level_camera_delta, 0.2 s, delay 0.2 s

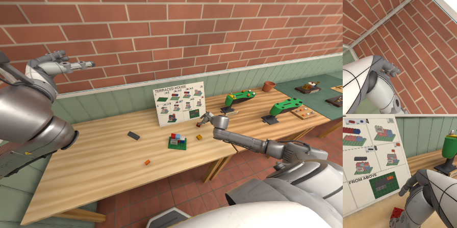R 228 660 610, -52 81 27, 47 1 88, 36, tips 13 15 134, 17 86 135, 7 47 80, -11 43 71. L -300 124 375, 41 -2 91, 91 1 -41, 104, tips 9 10 133, 25 -112 135, 6 -113 135, -11 -113 131. Camera 723, 0 69 72, 100 0 0

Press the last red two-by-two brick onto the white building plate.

R501514501501501500500t500500500i500500500m500500500r500500500 L500500500500500500500
